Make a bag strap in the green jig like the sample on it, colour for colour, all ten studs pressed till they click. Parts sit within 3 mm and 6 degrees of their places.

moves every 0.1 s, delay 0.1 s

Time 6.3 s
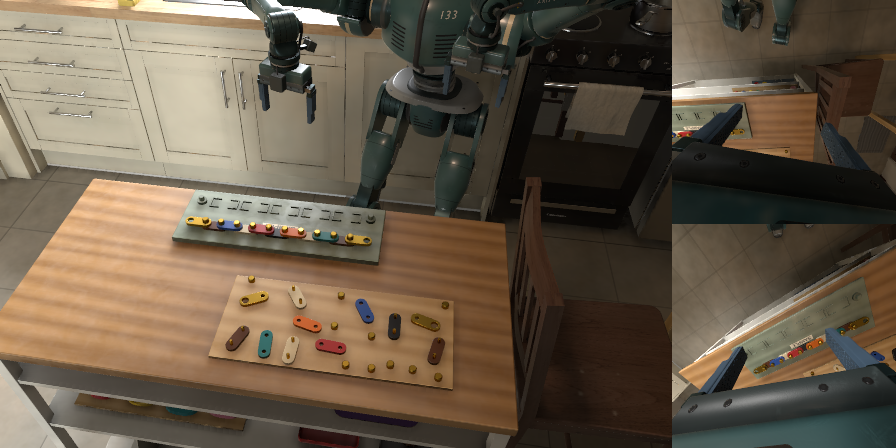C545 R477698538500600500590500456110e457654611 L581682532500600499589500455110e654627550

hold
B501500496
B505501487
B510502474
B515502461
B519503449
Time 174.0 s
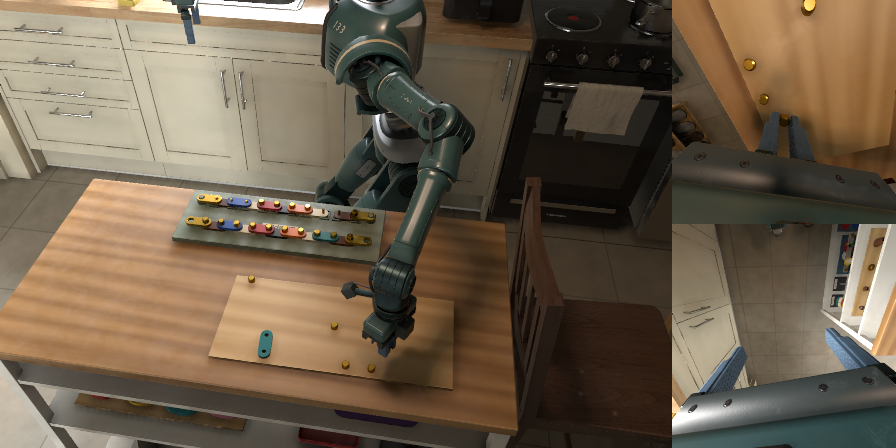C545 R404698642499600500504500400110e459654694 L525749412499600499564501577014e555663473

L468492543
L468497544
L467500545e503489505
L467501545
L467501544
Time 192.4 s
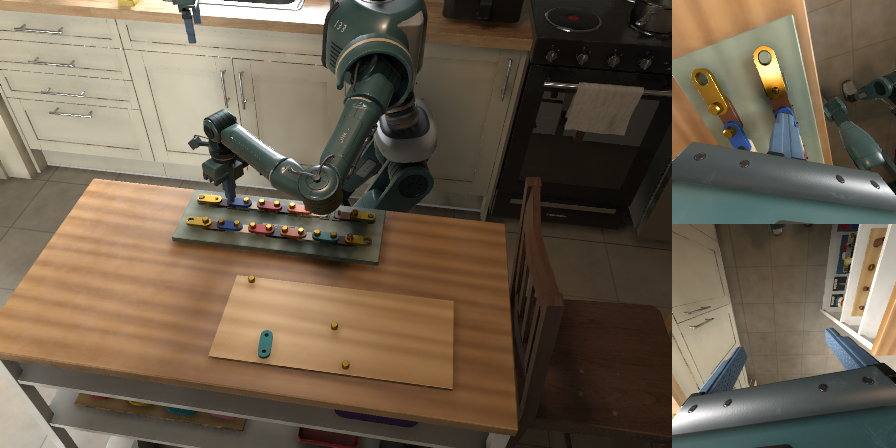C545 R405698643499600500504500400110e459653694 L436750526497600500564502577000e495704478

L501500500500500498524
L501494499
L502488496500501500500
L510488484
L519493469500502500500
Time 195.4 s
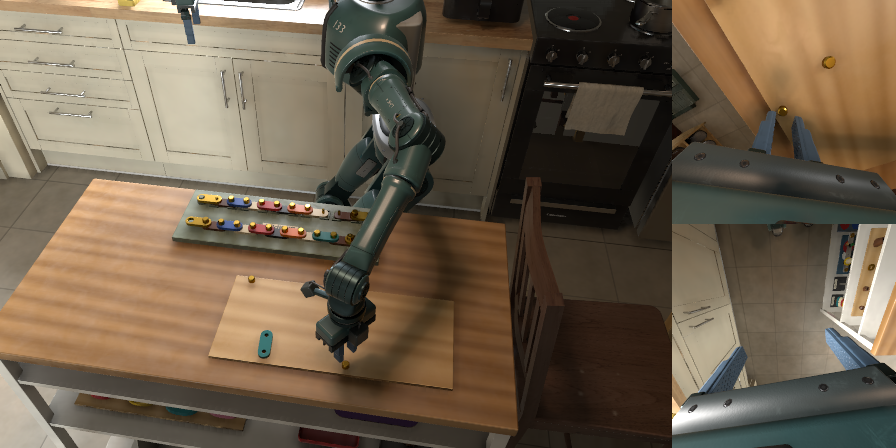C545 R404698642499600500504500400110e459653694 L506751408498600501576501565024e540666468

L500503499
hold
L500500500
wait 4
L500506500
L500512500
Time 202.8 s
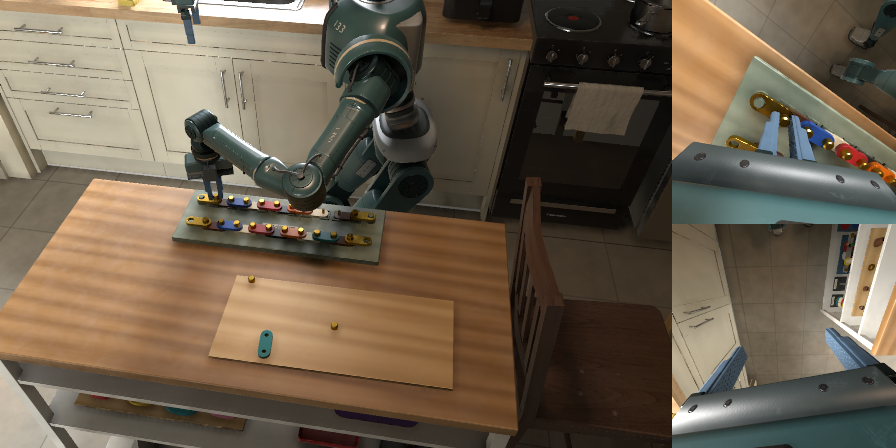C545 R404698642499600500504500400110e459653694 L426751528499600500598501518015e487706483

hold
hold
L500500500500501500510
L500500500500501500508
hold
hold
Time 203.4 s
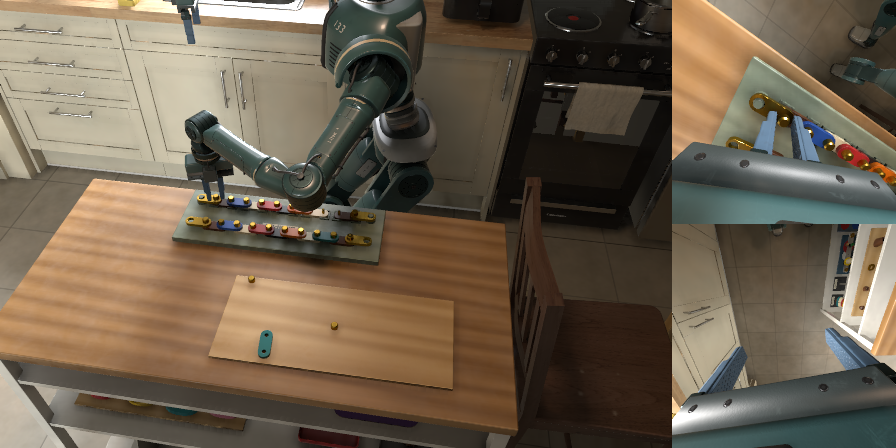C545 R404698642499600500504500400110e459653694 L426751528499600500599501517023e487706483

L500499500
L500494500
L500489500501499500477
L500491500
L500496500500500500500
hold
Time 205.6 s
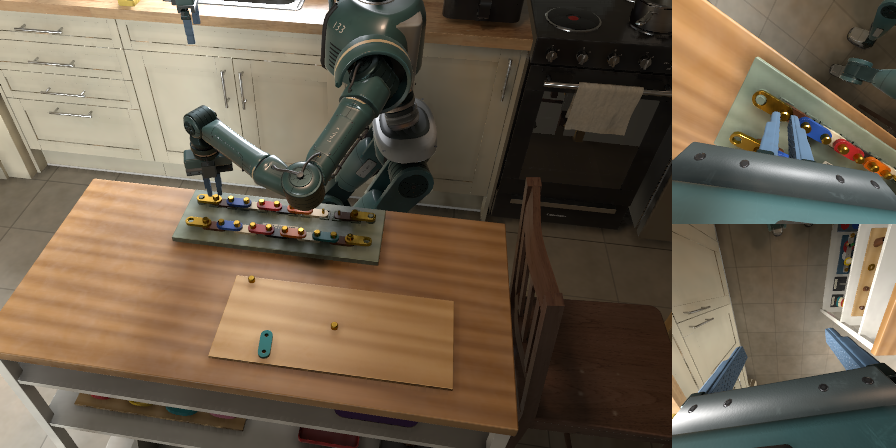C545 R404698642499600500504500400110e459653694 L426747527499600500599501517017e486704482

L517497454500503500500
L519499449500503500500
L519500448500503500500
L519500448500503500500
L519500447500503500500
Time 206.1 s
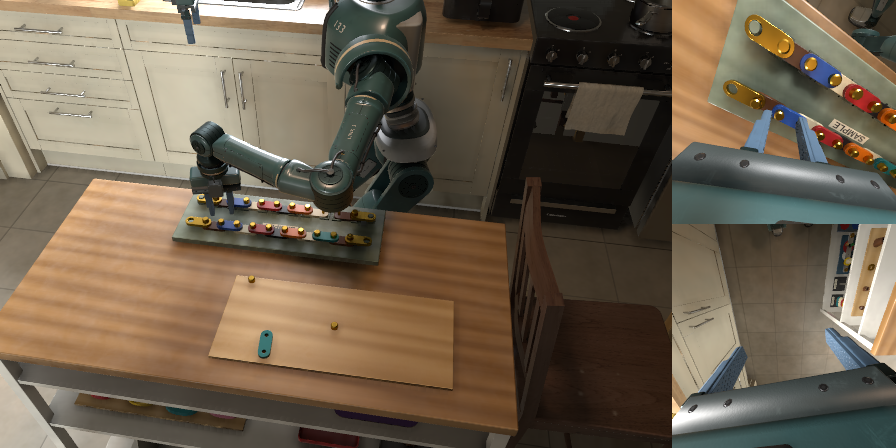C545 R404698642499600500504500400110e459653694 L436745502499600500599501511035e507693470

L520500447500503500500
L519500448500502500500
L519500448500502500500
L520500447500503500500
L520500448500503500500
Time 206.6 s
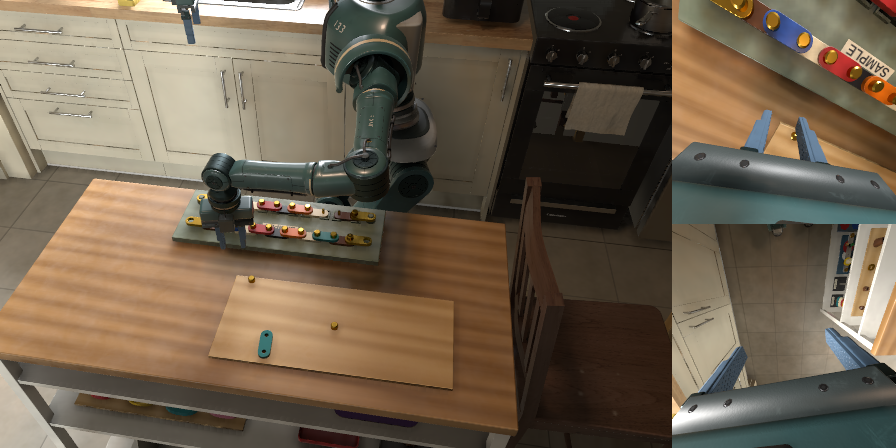C545 R404698642499600500504500400110e459653694 L446745474499600501600501506035e522681466

L519500448499503500500
L519500448499503500500
L520500448500503500500
L520500447500503500500
L519500448500503500500
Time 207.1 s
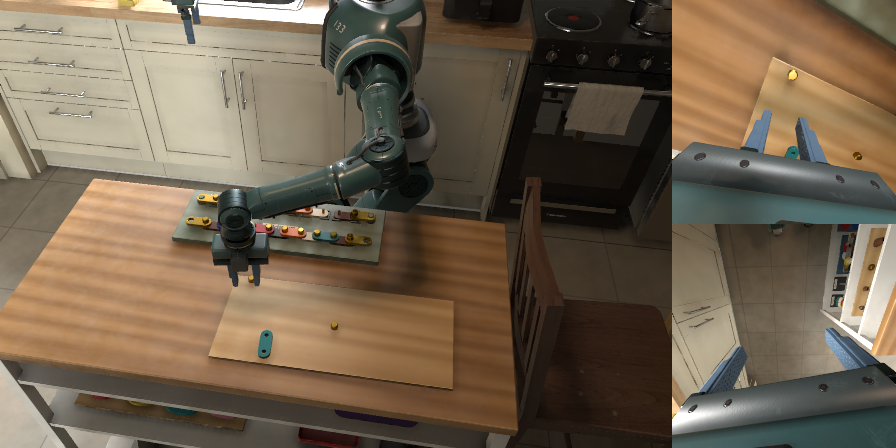C545 R404698642499600500504500400110e459653694 L455745448498600500600502501035e527675466

L519502450500503499500
L517507456499503499500
L514512464499503500500
L508514477499503500500
L503513490
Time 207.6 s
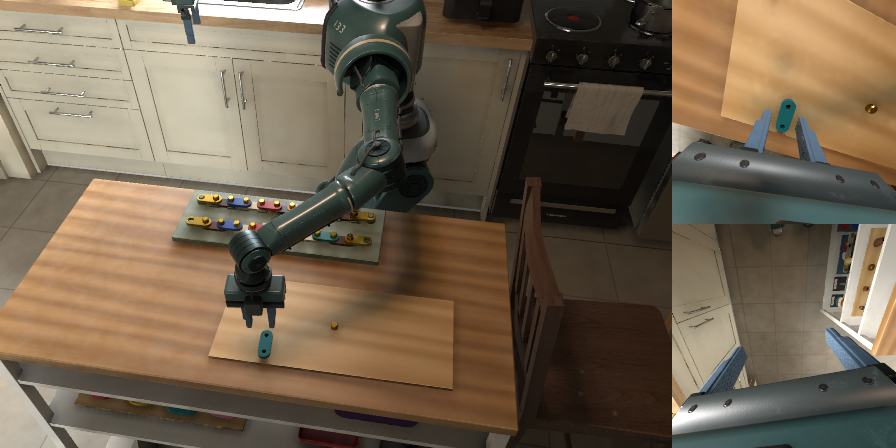C545 R404698642499600500504500400110e459653694 L464748422498600500600502495035e524679466

L501508498500501500500
hold
hold
hold
hold
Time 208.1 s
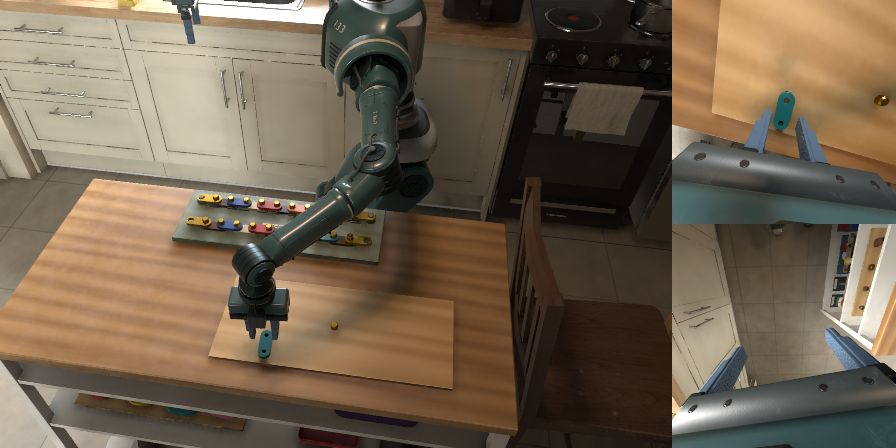C545 R404698642499600500504500400110e459653694 L464751421498600500600502494035e523680466

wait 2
L499506499
L499512499
L500516500
L500515501
L500511500
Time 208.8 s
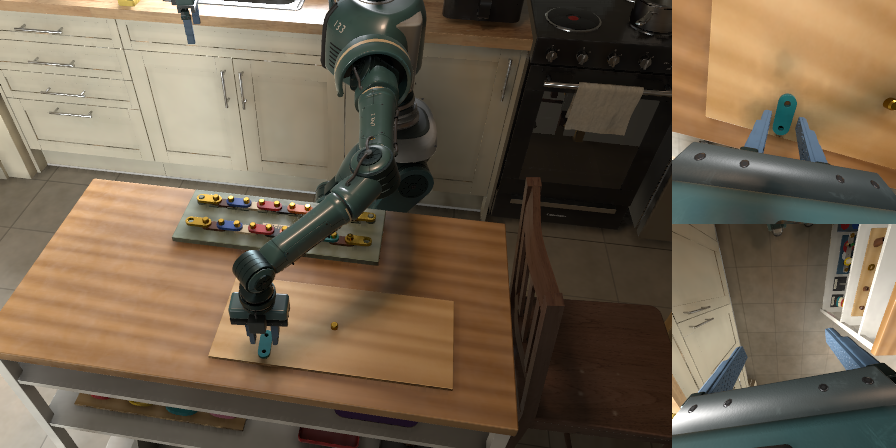C545 R404698642499600500504500400110e459653694 L464757421498600500600502494035e522682466

L500508500
hold
hold
hold
L500500500500501500465
hold
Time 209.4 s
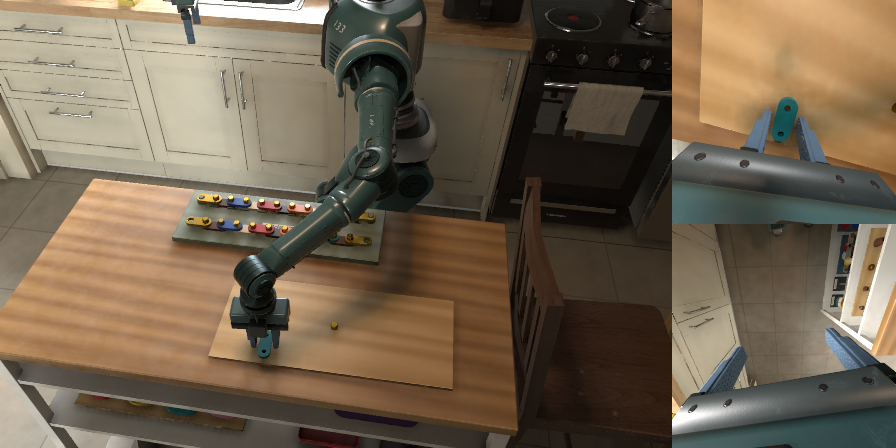C545 R404698642499600500504500400110e459653694 L464759421498600500600502494035e521683466

hold
hold
hold
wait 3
L500494500
L500486500
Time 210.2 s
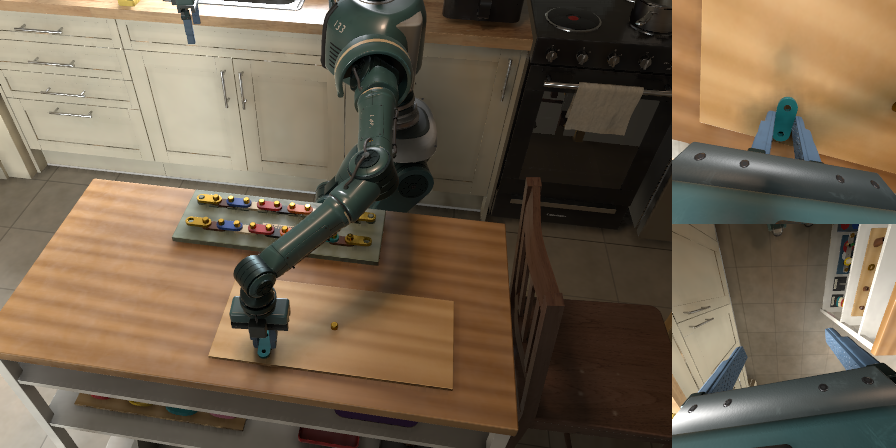C545 R404698642499600500504500400110e459653694 L464759421498600500600502493025e521683466

L499473500
L499464500
L500460500
L500462500
L500471500
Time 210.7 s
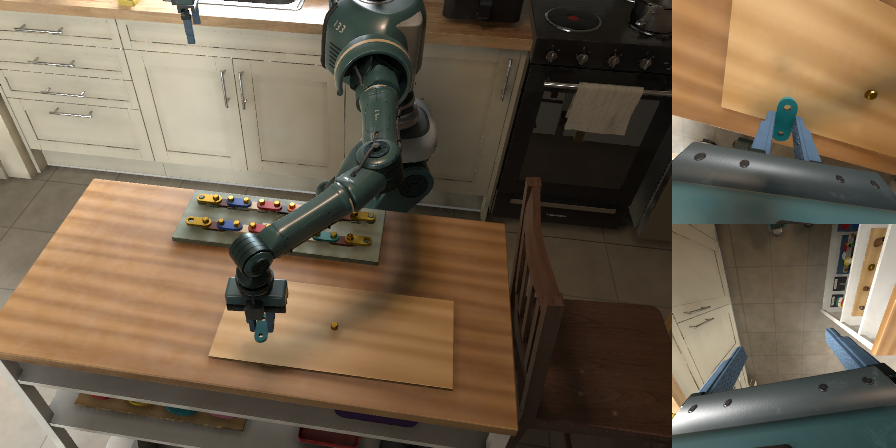C545 R404698642499600500504500400110e459653694 L464740421498600500600502493025e525677466

L500481500
L500491500
hold
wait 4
L500501500
hold
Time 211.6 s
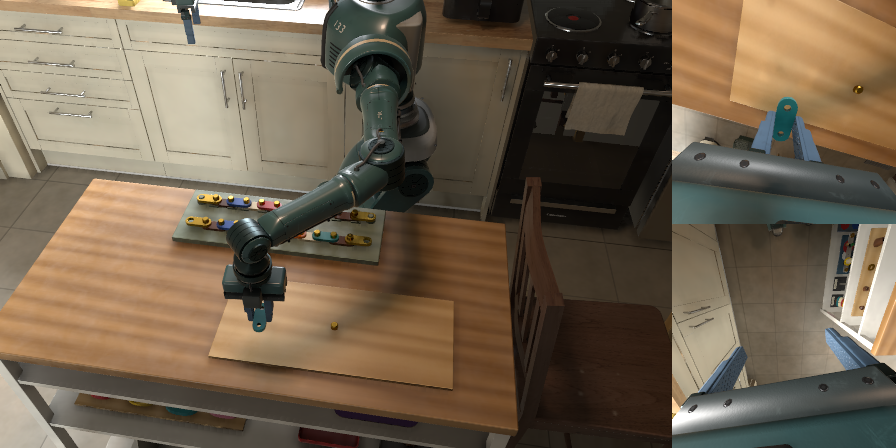C545 R404698642499600500504500400110e459653694 L464735421498600500600502493025e525677466

hold
hold
B498500505
B492498518
L500500500 B484496536
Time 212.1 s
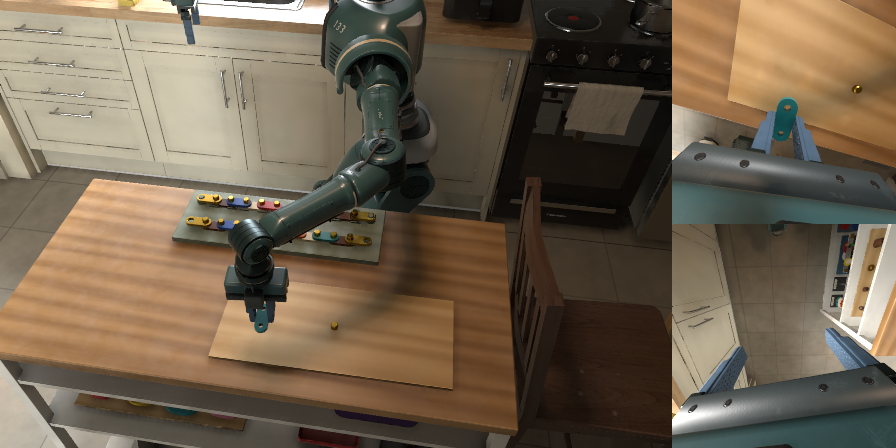C545 R404699640500600500506500400110e458653693 L469736420499600500600501495025e529677466

B478494552
B474493562
B473492563
B476493557
B481495545
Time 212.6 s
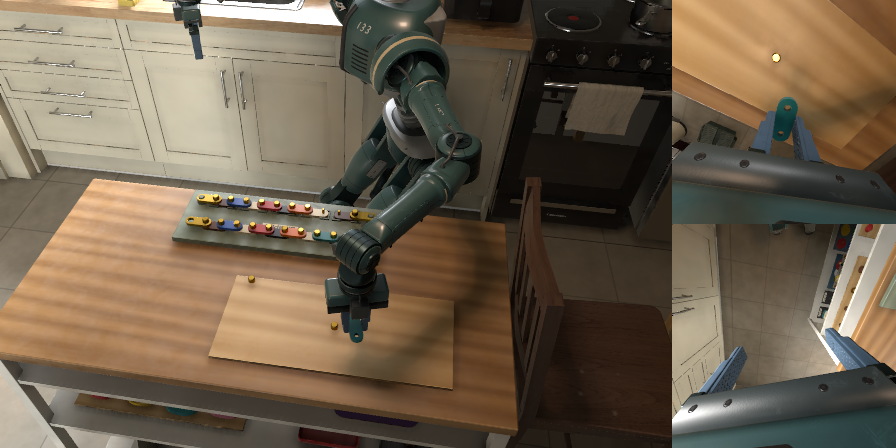C545 R411698618499600500525500403110e454653682 L516736414498600500599502514025e562677470

B489497528
hold
hold
hold
hold
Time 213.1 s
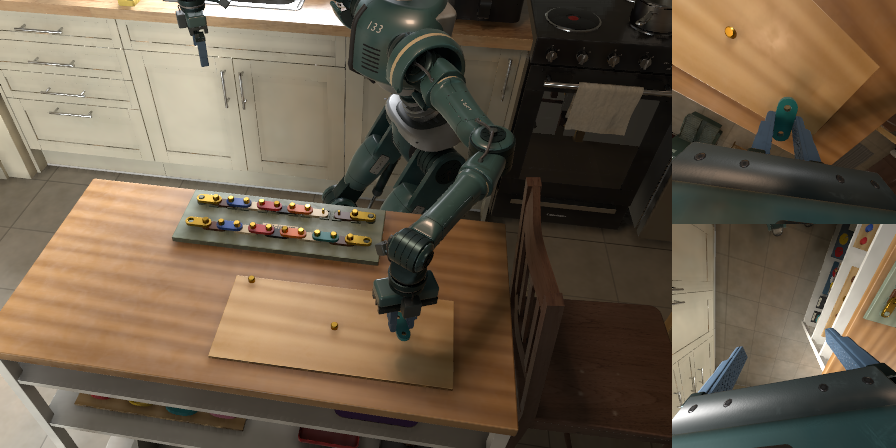C545 R414699611500600500531500405110e452653676 L532736415499600500598501521025e579677474

hold
hold
hold
L498501506500496500500
L495501514500491500500
L491502526500488500500
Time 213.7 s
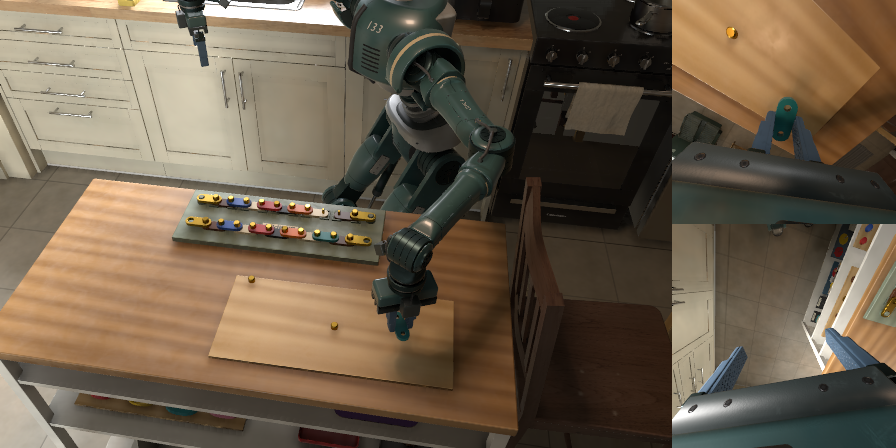C545 R414698611499600500531500405110e452653676 L532736416498600500597502525025e580675475

L488503537500486500500
L485504547500484500500
L483505551500484500500
L482505553501484500500
L482505552501484500500
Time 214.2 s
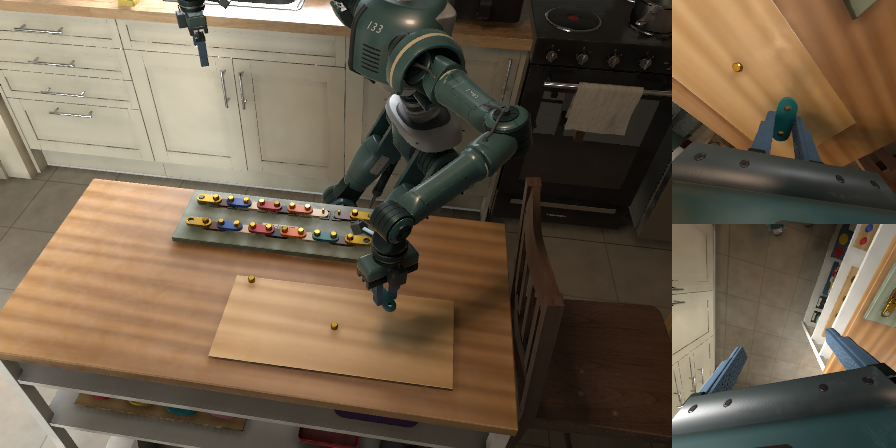C545 R414698611499600500531500405110e452653676 L526738436499600499588502547025e586666478

L482505552501484501500
L482505553500484501500
L482505552500484500500
L482505553501484500500
L482506552501484500500
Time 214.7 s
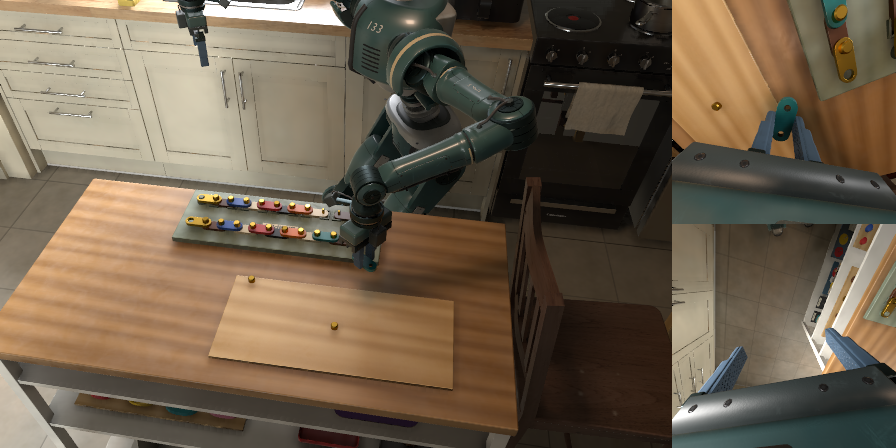C545 R414698611499600500531500405110e452653676 L516741466499600499569501572025e587664478

L482506553500484500500
L482506552500484500500
L482505552500484501500
L482506552500484501500
L482507552500483500500
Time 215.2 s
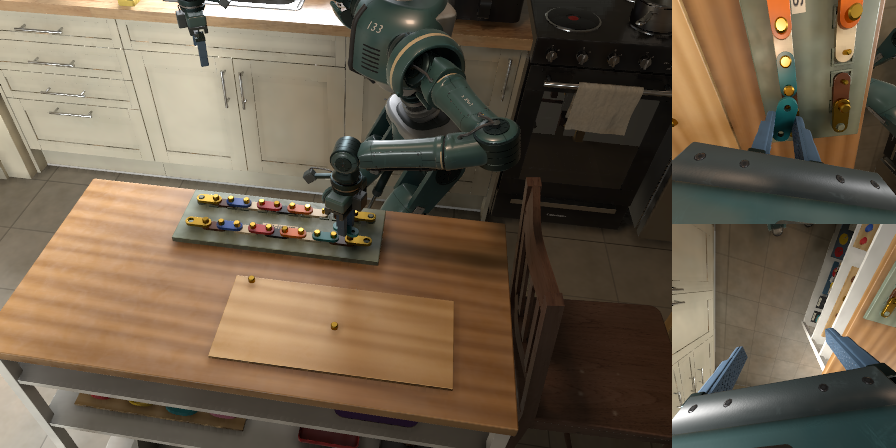C545 R414698611499600500531500405110e452653676 L508743491498600499549501587025e580674475

L484507546501484500500e465542498
L486507539501484500500e469534500
L492508526500486500500
L496509513500489500500
L499506504500494500500
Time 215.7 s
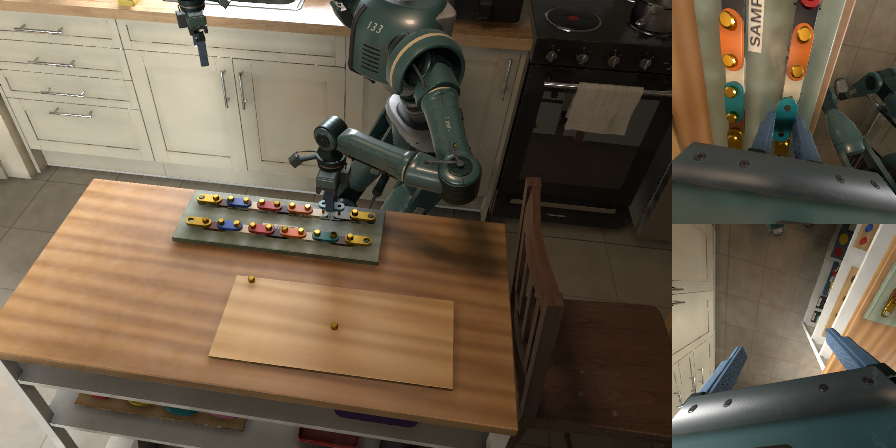C545 R414698611499600500531500405110e452653676 L500747513498600499522501597025e565694474

hold
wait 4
L500500499
hold
hold
hold
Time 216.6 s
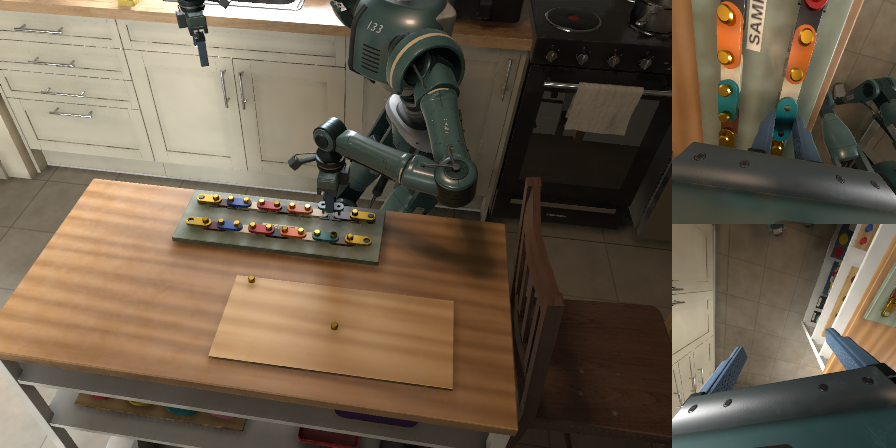C545 R414698611499600500531500405110e452653676 L500748514498600499517501598025e564695474

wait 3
L500503501
L501506501
L501508501
L500508500
L500508500
L500507500
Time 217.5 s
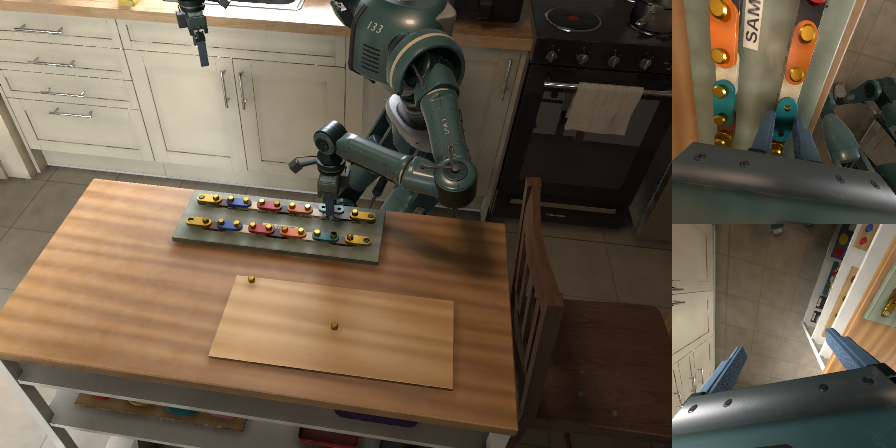C545 R414698611499600500531500405110e452653676 L500752514498600499517501598025e564696474

L500506500
L499505500
hold
hold
L501500500500500500510
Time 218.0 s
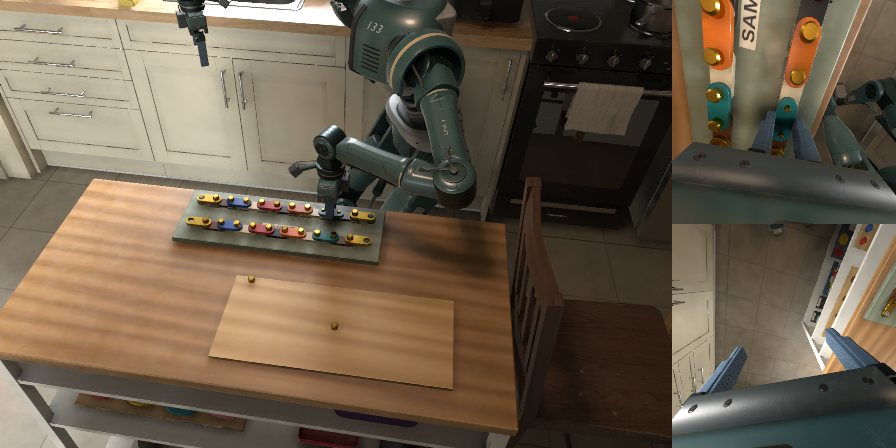C545 R414698611499600500531500405110e452653676 L500754514498600500517501598025e564697474

L501500500500500500509
hold
hold
hold
hold
L499494500
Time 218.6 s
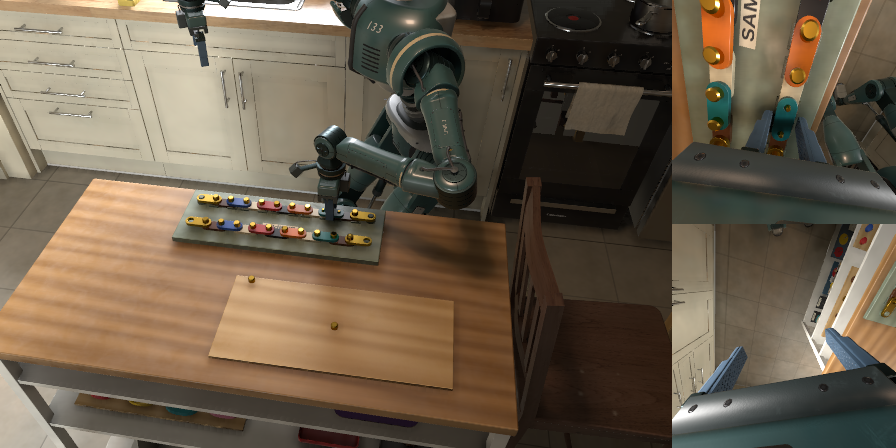C545 R414698611499600500531500405110e452653676 L500754514498600499517501598034e564697474

L498487499500500500490
L491479491
L483475482
L475482472
L469493466
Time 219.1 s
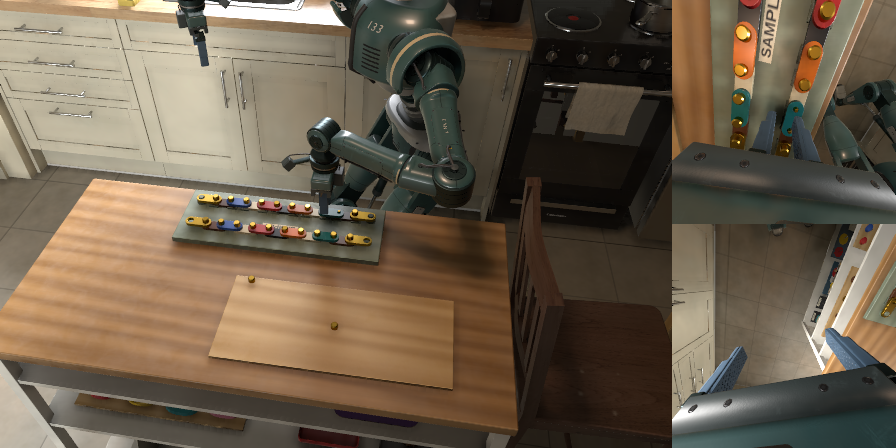C545 R414698611499600500531500405110e452653676 L495745510498600499517501598024e563696474

L466499463
L466500462
L466501462
L466501462
L466501463
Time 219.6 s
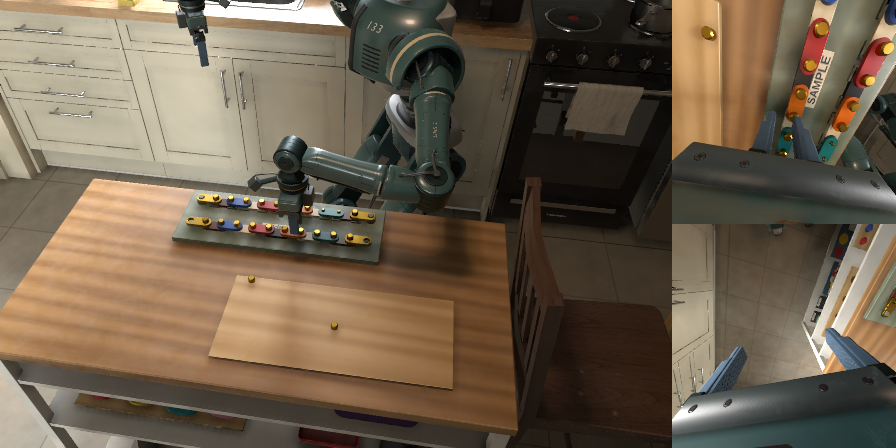C545 R414698611499600500531500405110e452653676 L475744488499600500517500598024e550700476

L467501463
L467502463
L466503463
L469507466
L474512471
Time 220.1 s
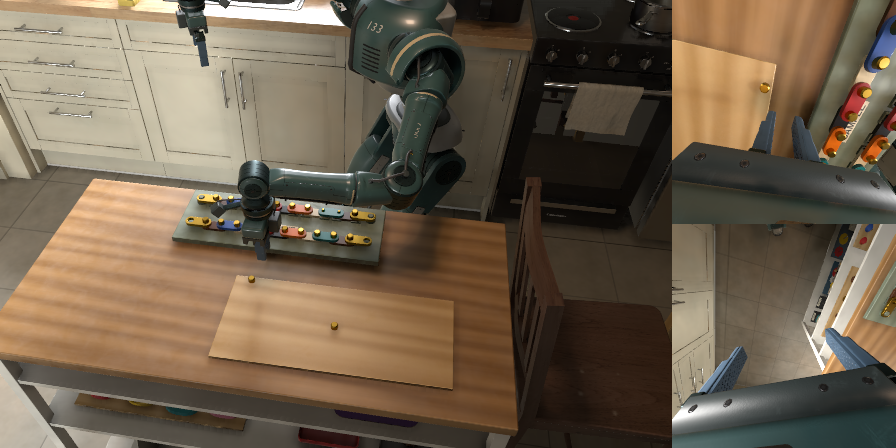C545 R414698611499600500531500405110e452653676 L459745471499600500517500598024e536701479

L484514482
L492513491
L498509497
hold
hold
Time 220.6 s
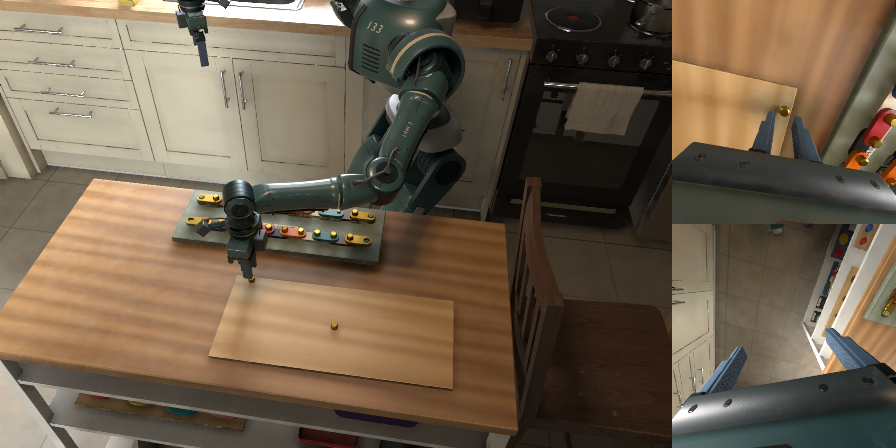C545 R414698611499600500531500405110e452653676 L453750464498600499517501598024e528702482

hold
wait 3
L500506500
L500512500
L499515500501500500500
L500514500
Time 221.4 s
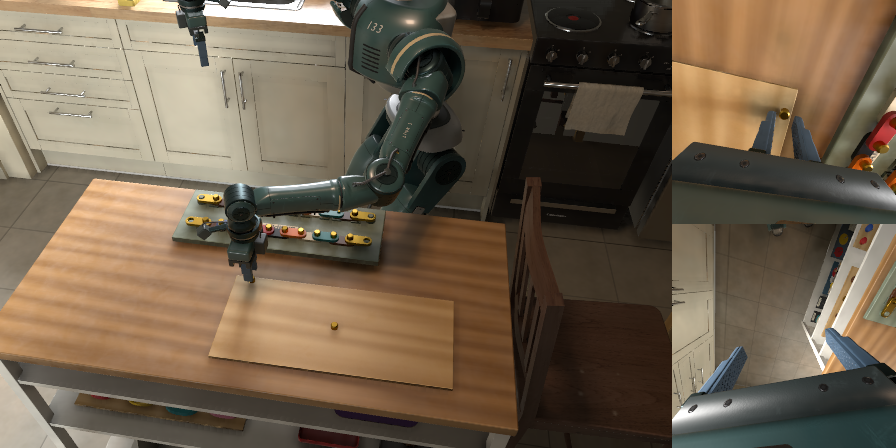C545 R414698611499600500531500405110e452653676 L453753464498600499517501599024e528703483

L500511500
L500508500
hold
hold
L500500499500500501476
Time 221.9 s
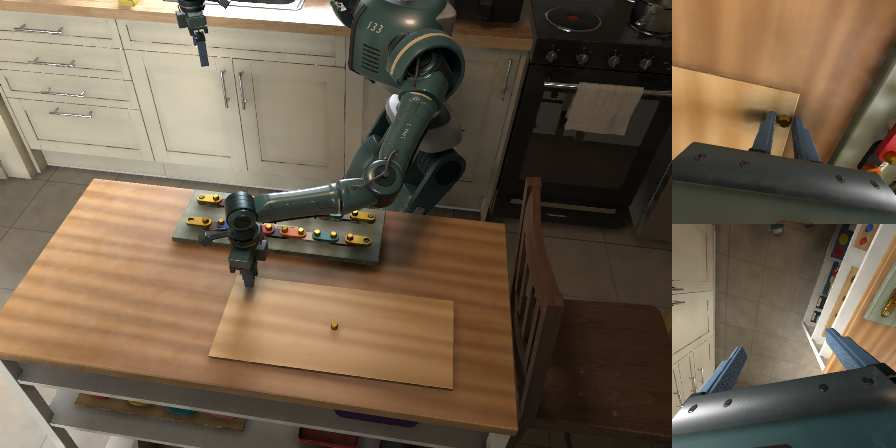C545 R414698611499600500531500405110e452653676 L453758464498600500517500598024e527704483

hold
L500500500500500500500
hold
hold
hold
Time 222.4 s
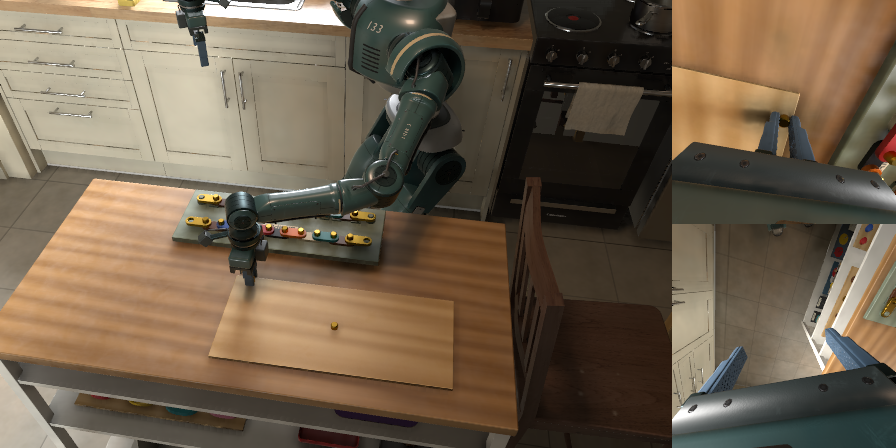C545 R414698611499600500531500405110e452653676 L453758464498600500517500598015e528704483

L500493500
L501486501
L506475507
L512470516
L520475525
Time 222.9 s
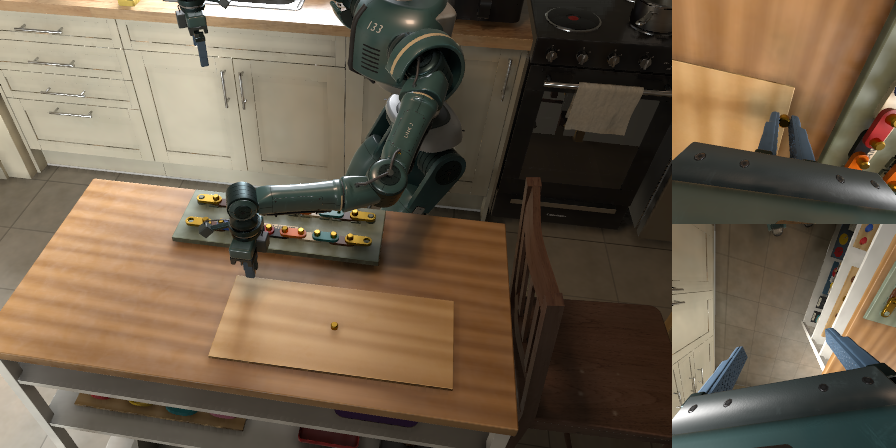C545 R414698611500600500531500405110e452653676 L455750466497600500517501598015e529703482

L527486533
L530494537
L531498539
L531500539
L531500539
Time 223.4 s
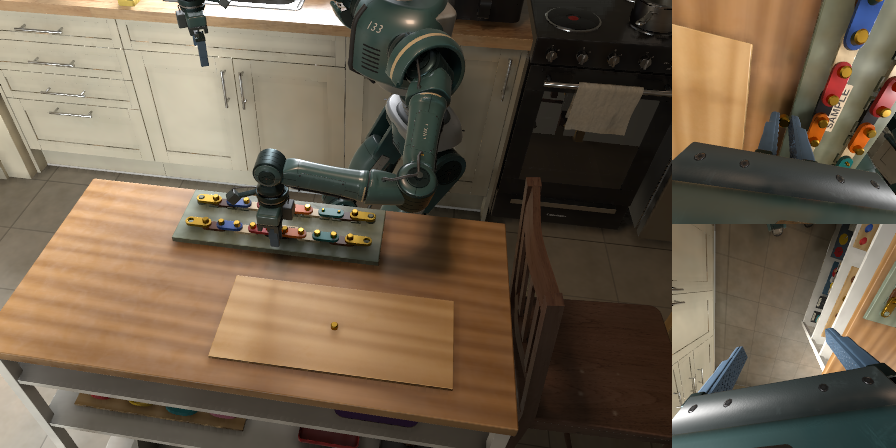C545 R414698611500600500531500405110e452653676 L471745486497600499517501598015e547701476

L531500539
L531500539
L531500539
L530501538
L528502535
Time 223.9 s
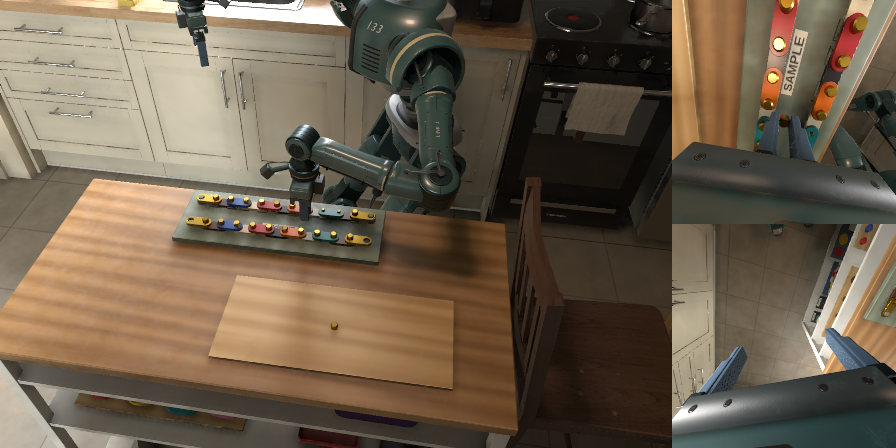C545 R414698611500600500531500405110e452653676 L488745506498600500517501598015e557699475

L525504531
L516508520
L506510508
L501508502500500499500
hold
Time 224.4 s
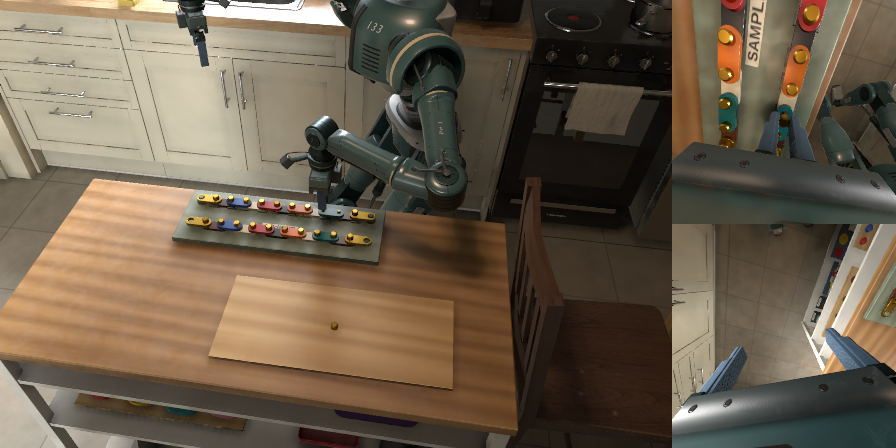C545 R414698611499600500531500405110e452653676 L495748515498600500517500598015e560699475

L500500500
hold
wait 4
L500503500
L500506500
L500507501
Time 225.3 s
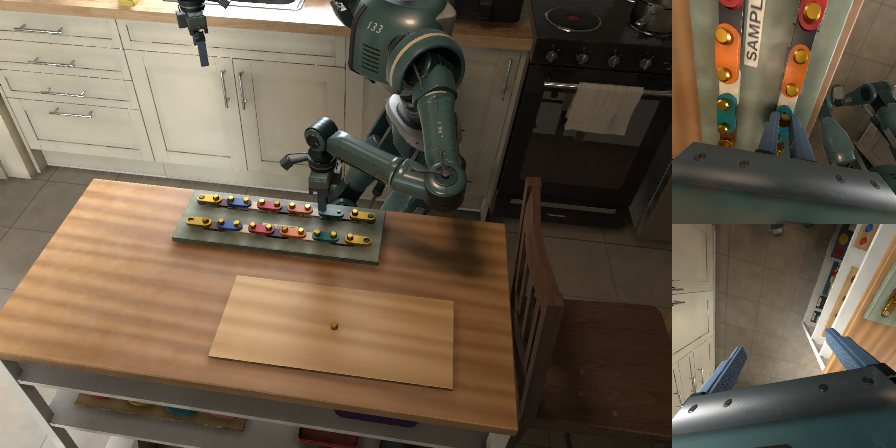C545 R414698611499600500531500405110e452653676 L495750515498600500517500598015e559700475

L500506501
L500504500
L500503500
hold
hold
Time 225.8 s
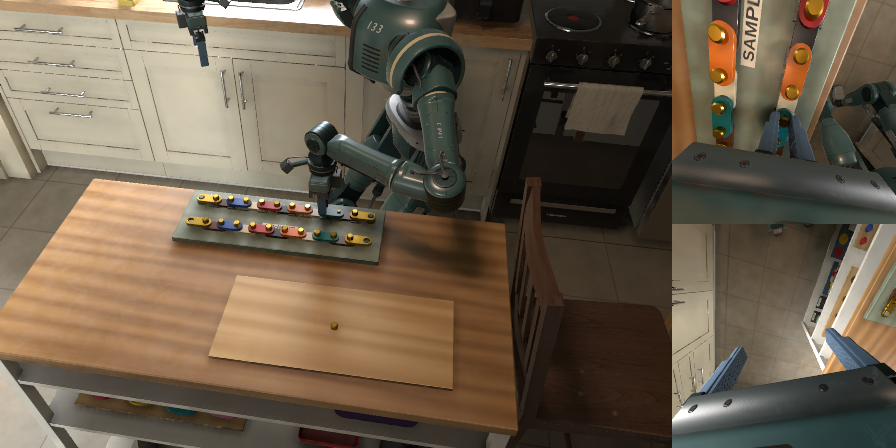C545 R414698611499600500531500405110e452653676 L495752515499600500517500598015e559701475

hold
L500500500500500500510
L500500500500500500508
hold
hold
L500497499
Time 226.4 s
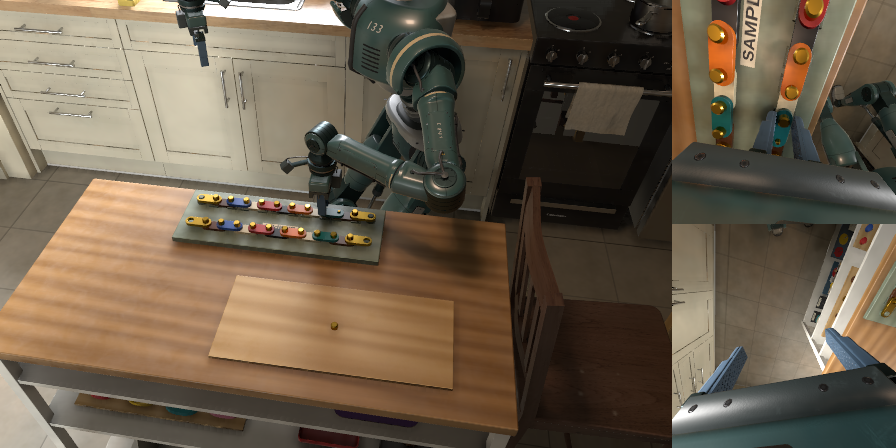C545 R414698611499600500531500405110e452653676 L495752515499600500517500598023e559701475

L500491499
L500489499500500501477
hold
L500498500500500500500
hold
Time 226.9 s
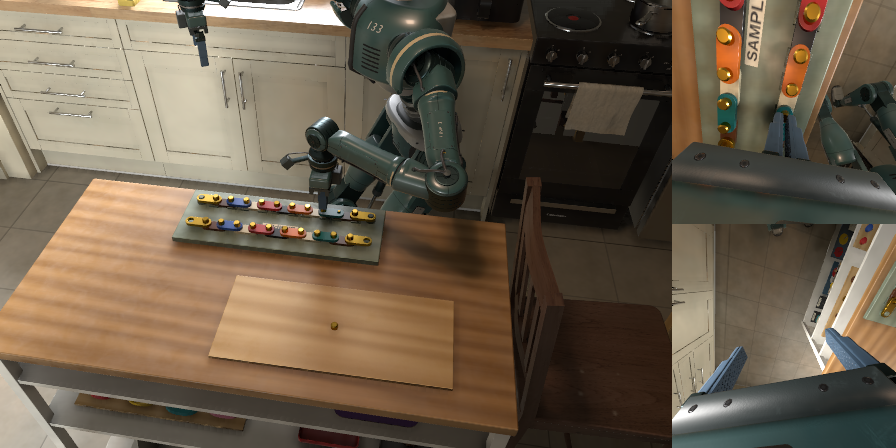C545 R414698611499600500531500405110e452653676 L495749515498600500517500598000e560699475

hold
hold
L500502500
L500506500
L500510500
L500511500
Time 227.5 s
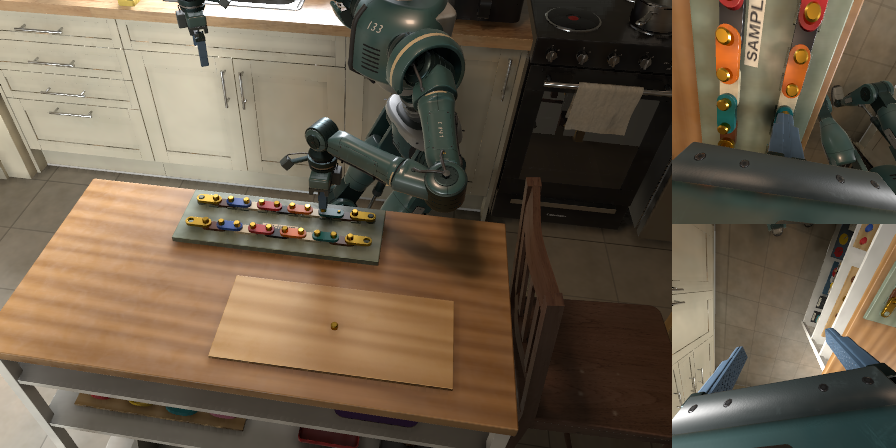C545 R414698611499600500531500405110e452653676 L495750515498600500517501598000e560700475

L500513500
L501516500
L501518500
hold
hold
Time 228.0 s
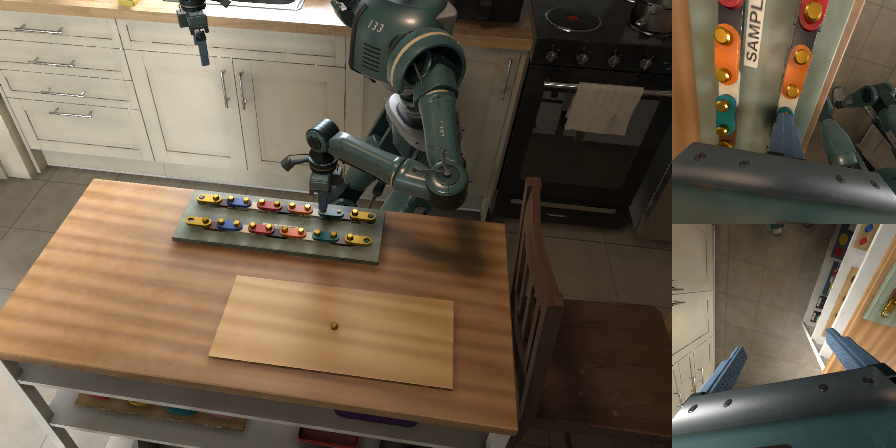C545 R414698611499600500531500405110e452653676 L495750515497600499517501598000e560700475

L501509500
L500500500501500499524
L500494500500500499500
L500488497
L501486482
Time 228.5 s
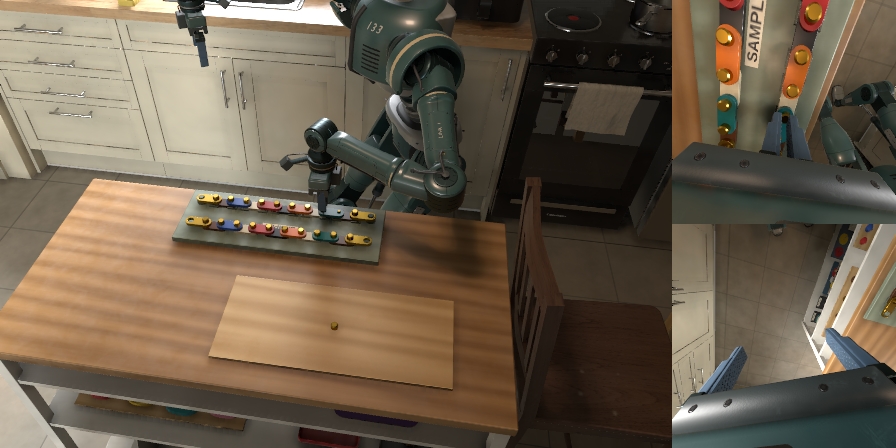C545 R414698611499600500531500405110e452654676 L495748515498600500517501598014e559700475

L503489465
L504495454
L504498449
L504500448
L504500448
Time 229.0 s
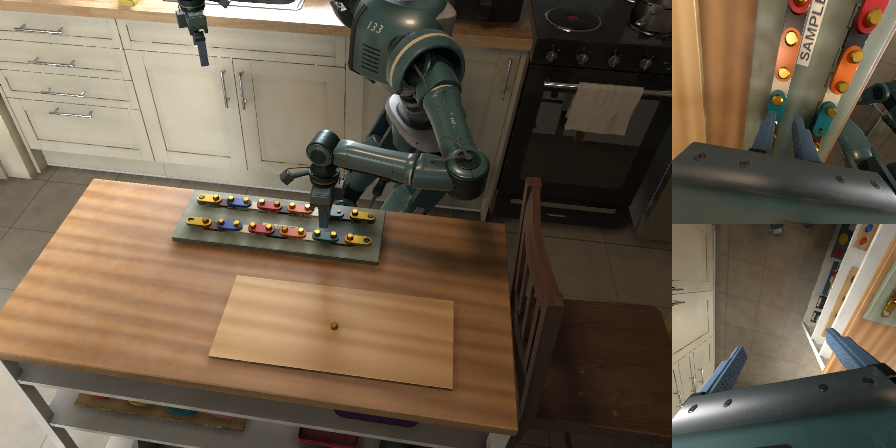C545 R414698611499600500531500405110e452653676 L497745492498600500517501598024e570687473

L504500448
L504501448
L504501448
L504501448
L504500449
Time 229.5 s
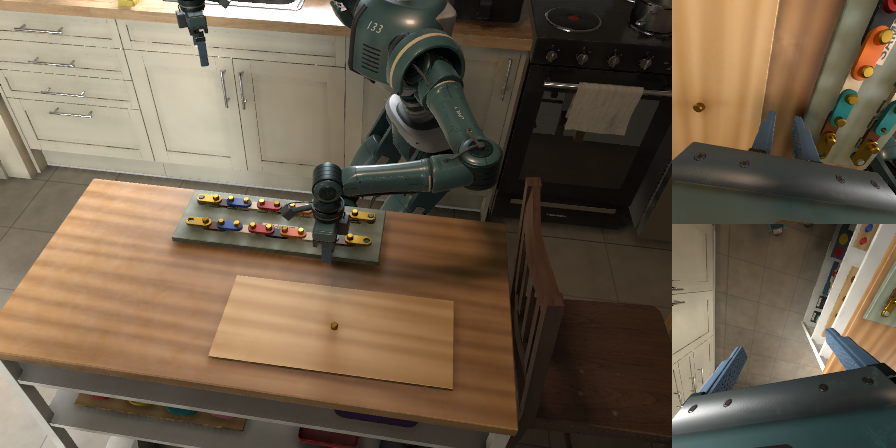C545 R414698611499600500531500405110e452653676 L498745464498600500517501599024e574683473

L503500449500500500500
L503501449
L503502450
L503507455
L503512462
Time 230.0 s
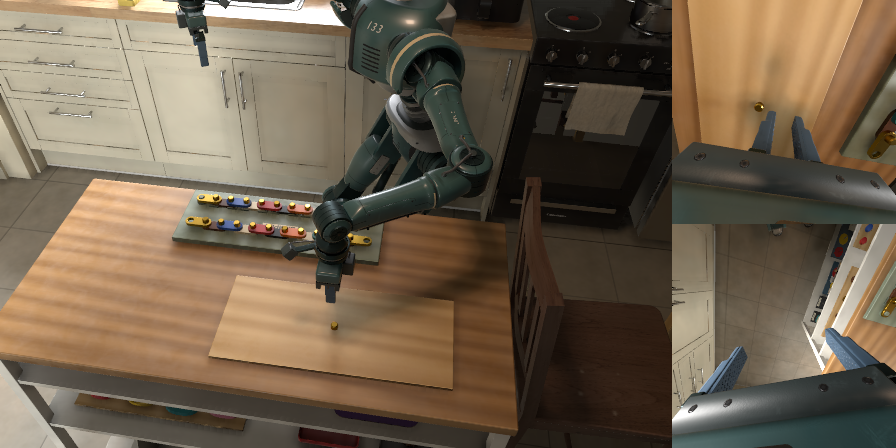C545 R414698611499600500531500405110e452653676 L500746438498600500517500599024e567689473

L502514476
L501513489
L500508497
hold
hold
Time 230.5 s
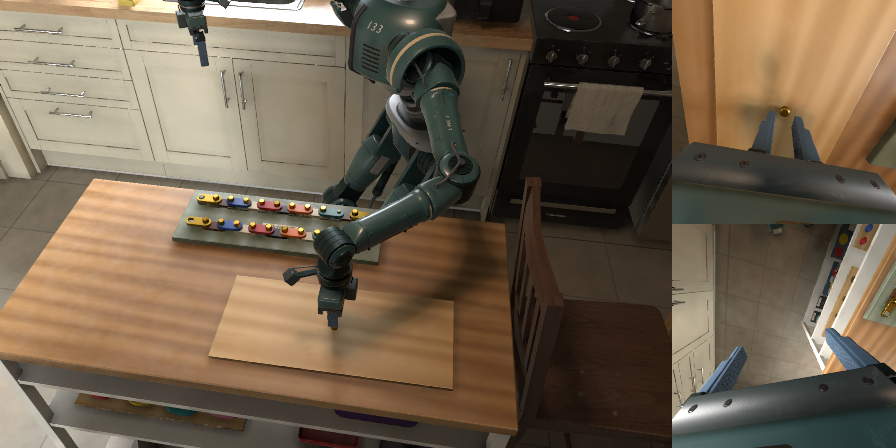C545 R414698611499600500531500405110e452653676 L500751431498600500517501598024e564692473

hold
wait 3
L500506500
L500512501
L500515501
L500514500
